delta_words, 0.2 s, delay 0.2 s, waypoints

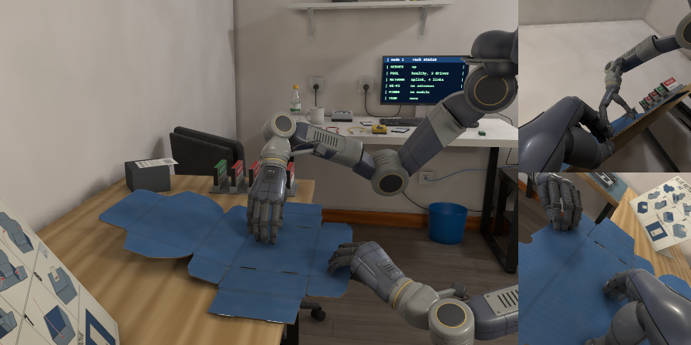R 30 418 999, -1 100 0, -24 0 -97, 75, tips 15 2 125, 21 92 125, 4 92 125, -12 92 122, -28 93 107. L 160 434 851, -55 46 70, 28 89 -36, 1, tips 15 -39 123, 20 -54 125, 5 -55 125, -13 -53 121, -28 -52 110. Base. Camera 1238, 0 27 96, 100 1 0

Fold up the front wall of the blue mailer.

R right 2 down 14 tipaway 0t500500500i500500500m500499500r500500500 L left 10 up 30 tipnear 3 cw 1 tipright 15 close 1t500482493i499512495m500504498r501502500l500500500 B500500500
